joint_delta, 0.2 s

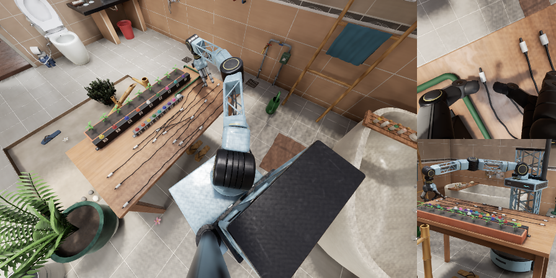R joints 47 85 74 46 -88 90 -168, 851 -453 48, -13 -21 -97, -97 24 8, 25, tips 0 -26 158, 30 122 159, 0 23 160, -30 125 157. Torso joints 495. Base. Camera -8 163 829, 39 -30 -87, -61 -79 0

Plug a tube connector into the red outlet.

R499496499497504504497501t500500500i500504496m500500500r500501500 B500500500
